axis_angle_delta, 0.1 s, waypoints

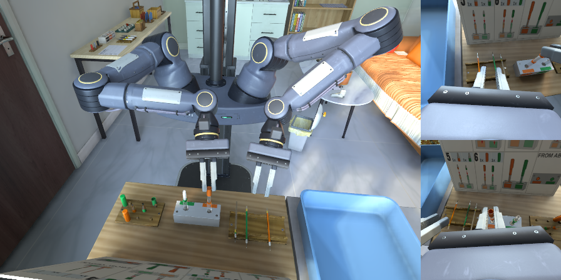R 552 36 913, 76 13 -64, 17 -99 0, 12. L 529 172 887, 72 -16 -67, -22 -98 0, 22. Base. Camera 968 84 1401, -78 -8 -62, -11 99 0

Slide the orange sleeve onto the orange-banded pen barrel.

right position: 0.0 -0.1 -0.9; rotation: -0.48 0.87 -0.09 0.3; gripper: 0.9
left position: 0.0 -0.1 0.0; rotation: 0.03 -0.95 -0.30 0.5
base: 0.1 0.0 0.0
